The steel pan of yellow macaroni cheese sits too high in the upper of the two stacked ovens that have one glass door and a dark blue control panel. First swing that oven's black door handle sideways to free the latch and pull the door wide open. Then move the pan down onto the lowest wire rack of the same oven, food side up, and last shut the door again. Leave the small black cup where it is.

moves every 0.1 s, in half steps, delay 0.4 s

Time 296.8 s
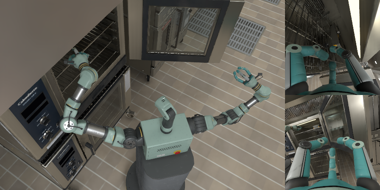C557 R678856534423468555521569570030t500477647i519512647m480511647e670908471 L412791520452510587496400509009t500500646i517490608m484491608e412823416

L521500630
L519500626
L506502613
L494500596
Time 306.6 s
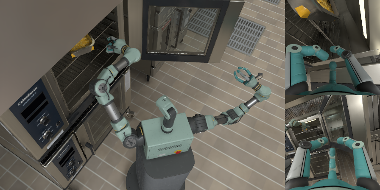C557 R679857534423468555521569569030t500477647i519512647m480511647e670908471 L459800551434521572486402516010t500500647i517490608m483491608e453794453

L430496497502500501500
L434496464502498501500
L433496446502496501500
L434498436500494500500
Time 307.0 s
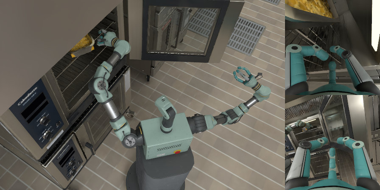C557 R678857534423468555521569569030t500477647i519512647m480511647e670908471 L443801565434522572486402516009t500500647i517490608m484490608e451800460

L432498432501494498500
L432498429500494500500
L433498427500494500500
L435498424
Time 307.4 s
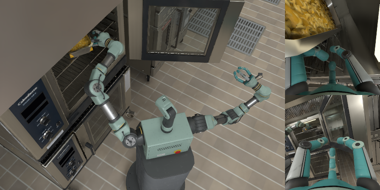C557 R679857534423468555521569569030t500477647i519512647m480511647e670908471 L434800561433520571486402515009t500500647i516490608m484490608e445802457

L438498424500496500500i502501501
L441498421500496500500
L443498421i503501501
L443498421498496499500
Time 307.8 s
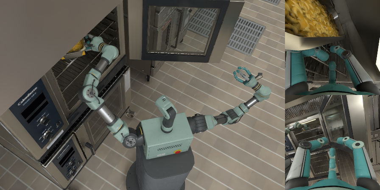C557 R679857534423468555521569569030t500477647i519512647m480511647e670909471 L424801551430520568485402514009t500500647i515490608m484490608e437803448

L443498421
L441498424500496500500
L437500425500496500500i499499500
L431498433500494500500
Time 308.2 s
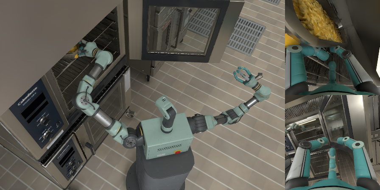C557 R679857534423468555521569570030t500477647i519512647m480511647e670908471 L415800539428520567485402514009t500500647i517491608m484490608e430805438

L424498441500494500500t500502501
L418498452500490500500
L412498459501486498500t500503502
L409498470501480498500
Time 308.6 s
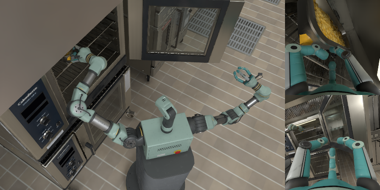C557 R679857534423468555521569569030t500477647i519512647m480511647e670908471 L407800528427520565485402514011t500499646i518491609m484490608e423808428

L408498477501476498500t500504502
L413498483500476500500
L426498486500478500500t500505502
L468498482500484500500
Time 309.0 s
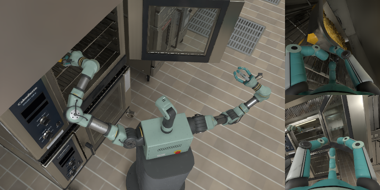C557 R679857534423468555521569570030t500477647i519512647m480511647e670908471 L395800521424520562484402513011t500498646i517490609m484490608e419813422

L511496480t500505503
L546488507503496503500
L561480539503498505500t500501500
L561472580504496508500t500498499
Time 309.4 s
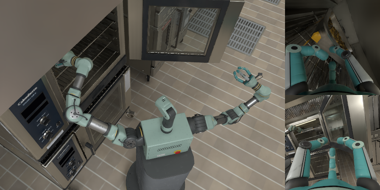C557 R679857534423468555521569569030t500477647i519512647m480511647e670908471 L382801518417521552482402511011t500499646i517490609m484490608e418814423

L556466605504496511500t500497498e569452602
L550466613507496511500e577460609
L542468604507496511500e573472603
L531472582505498509500
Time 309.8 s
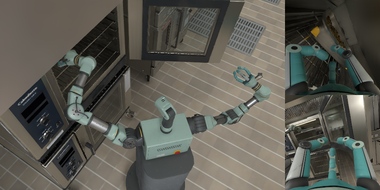C557 R678856534423468555521569570030t500477647i519512647m480511647e670908471 L388799520415519549484402509011t500503648i517490609m484490608e421811425

L522478559505498507500
L512486533
hold
hold
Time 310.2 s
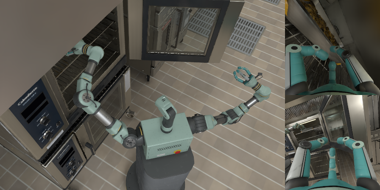C557 R679857534423468555521569569030t500477647i519512647m480511647e670908471 L396794538413512547489401506010t500500647i517490609m484490608e432804441

hold
hold
hold
L476500501500494500500
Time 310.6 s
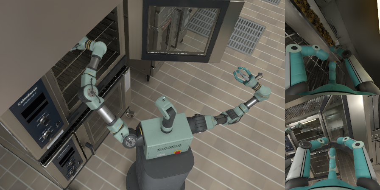C557 R679857534423468555521569570030t500477647i519512647m480511647e670908471 L398792544412510547491400504010t500500647i517490609m484490608e437803449

L453502503500488500500
L437502505500484503500
L438504506500486503500
L455504502502490501500
L474506500500494497500
L488510496498498493500
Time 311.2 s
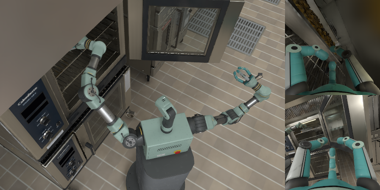C557 R679857534423468555521569570030t500477647i519512647m480511647e670908471 L396791545411509545491400504010t500500647i517490609m484490608e438804451

L495516496494500488500
L495520496492500481500
L494522498491500480500
L496516499494500482500
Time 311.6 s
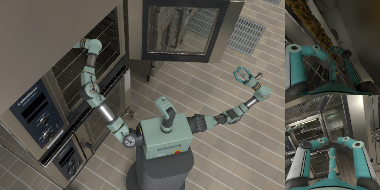C557 R679857534423468555521569569030t500477647i519512647m480511647e670908471 L388793546408509539492400504010t500500647i517490609m484490608e438807455

L501510496
L516502490
L534498484500504500500
L555496477500506500500
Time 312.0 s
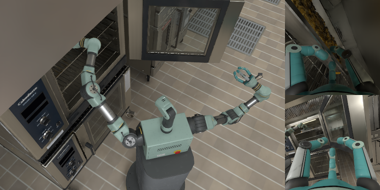C557 R679857534423468555521569570030t500477647i519512647m480511647e670908471 L387796546409518538483402507010t500500647i517490609m484490608e439807456

L574496472500508500500t500495498
L586496467500508500500t500494497
L593496465500508500500t500493497
L593498465500510500500t500492496
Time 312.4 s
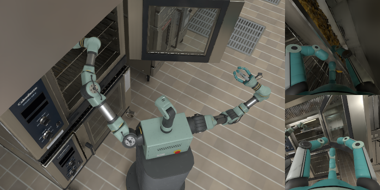C557 R678857534423468555521569569030t500477647i519512647m480511647e670908471 L388797546410523538479403509012t500504649i517490609m484490608e439806456

L593498465500510500500t500492496
L589500464500510500500
L584500463500510500500t500492496
L577500465t500492495
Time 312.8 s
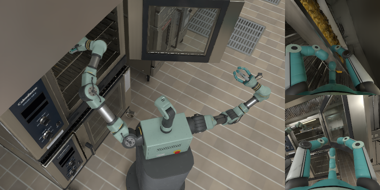C557 R678856534423468555521569570030t500477647i519512647m480511647e670908471 L400797542412522542480403510012t500504649i517490609m484490608e439802450

L569498469498506499500t500491495
L560498471498506499500
L549498475t500492495
L543498478500504500500t500491495
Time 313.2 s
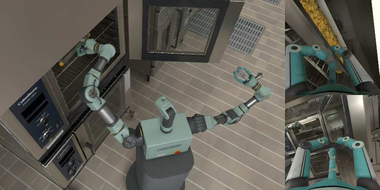C557 R679857534423468555521569570030t500477647i519512647m480511647e670908471 L414797537414522547481402510011t500502648i517490609m484490608e440798444

L536496481500504500500t500491495
L531496481t500491495
L525496485t500492495
L523496485500502500500
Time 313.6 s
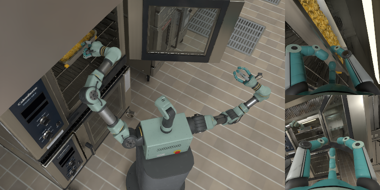C557 R678857534423468555521569569030t500477647i519512647m480511647e670908471 L423797533416522550481403512010t500501647i517490609m484490608e442795441

L521496486
L517498488500502500500t500495496
L512496492t500496497
L507488495502502504500
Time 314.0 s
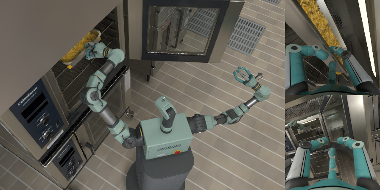C557 R679857534423468555521569570030t500477647i519512647m480511647e670908471 L428796531417522551481403512010t500499646i517490609m484490608e443793439

L503480497505500509500
L500472497508500512500t500498499
L499468494508500512500
L510458485506500508500t500501501
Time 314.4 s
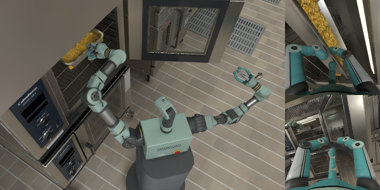C557 R679857534423468555521569569030t500477647i519512647m480511647e670908471 L430796530417522552481403512012t500497644i517490609m484490608e444792438

L523446475t500504503
L536436465t500505503
L543430460
L542436462
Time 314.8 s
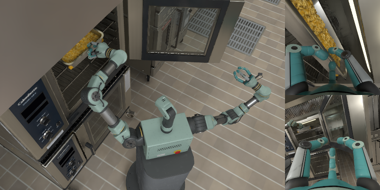C557 R679857534423468555521569569030t500477647i519512647m480511647e670908471 L431793530417517553486401509013t500495643i517490609m484490608e445792438

L534446468
L520466478
hold
hold
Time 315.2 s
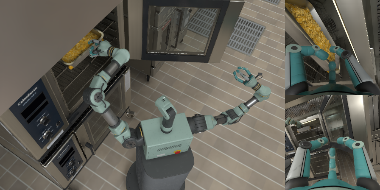C557 R679857534423468555521569570030t500477647i519512647m480511647e670908471 L436784526416514553488401507010t500499646i517490609m484490608e449788435

hold
hold
hold
Lt500504502i500500504m499500504
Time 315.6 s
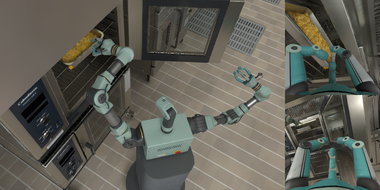C557 R679857534423468555521569570030t500477647i519512647m480511647e670908471 L441777522416514553488401507010t500500646i517490609m484490608e453785432

Lt500524507i508496520m491496521
Lt500552508i529484537m471484537
Lt500570500i543475534m457475534
Li545473517m454474517
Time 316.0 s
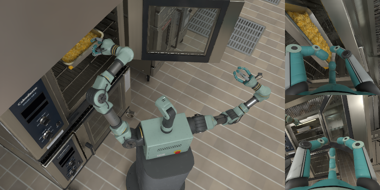C557 R679857534423468555521569569030t500477647i519512647m480511647e670908471 L440777522416514553488401507010t500500646i517490609m484490608e454785432

Lt500532492m470483503
Lt500514495i514492498m485492498
Lt500507497m495497499
hold
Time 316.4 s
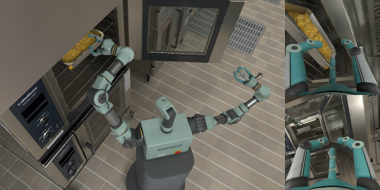C557 R679857534423468555521569569030t500477647i519512647m480511647e670908471 L441777522416514553488401507079t500548655i541477644m459477644e454785432

R498500496 L498502496
R497510497e499512502 L498512496e503512503
R497526497e500528503 L498528496e505528504
R497546497e499546502 L495546496e503546503
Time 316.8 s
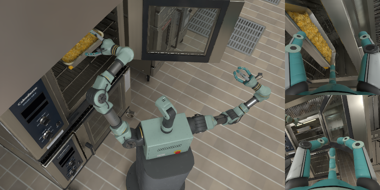C557 R679857534423468555521569570030t500477647i519512647m480511647e670908471 L441777522416514553488401507142t500581647i570459647m429460647e454785432

R498560496e498558499 L497562497e500556503
R500564497e498560499 L497564497e499558504
R498558496e500558500 L498560496e499558504
R498552496e500554500 L497554495e501558506
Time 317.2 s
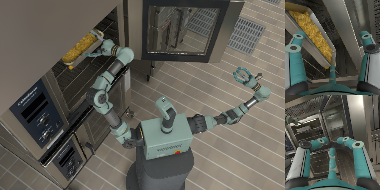C557 R679858534423468555521569570030t500477647i519512647m480511647e670910471 L441779522416514553488401507142t500582647i571459646m429459647e453786432

R498550496e502554501 L497552495e502556504
R498550496e502554501 L498554496e502556504
R497552497e502554501 L498554496e503556505
R497552497e502554501 L498554496e503556505
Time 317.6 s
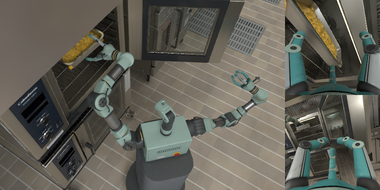C557 R679869534423468555521569570030t500477647i519512647m480511647e670920471 L441789522416514553488401507142t500582647i571459646m429459647e453795432

R498550499e500554503 L498552496e503556505
R500544497e502550504 L497546497e503556505
R498532496e502542507 L498534496e506550505
R498518496
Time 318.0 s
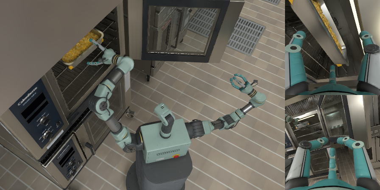C557 R679878534423468555521569570030t500477647i519512647m480511647e670929471 L441798522416514553488401507142t500582647i571459646m429459647e453804432

L498506496
hold
hold
hold
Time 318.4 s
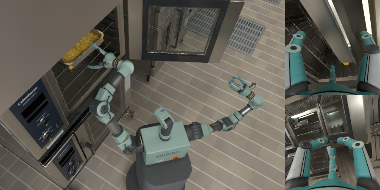C557 R679886534423468555521569569030t500477647i519512647m480511647e670937471 L441806522416514553488401508142t500582647i571459646m429459647e453813432

hold
L495500496502500501500t500499500i499501500m501500500
L486502491505504507500t500490500i492505500m508505500
L473504489509508515500t500488500i489506500m511506500
L459506487512512517500t500489500i490506500m510506500
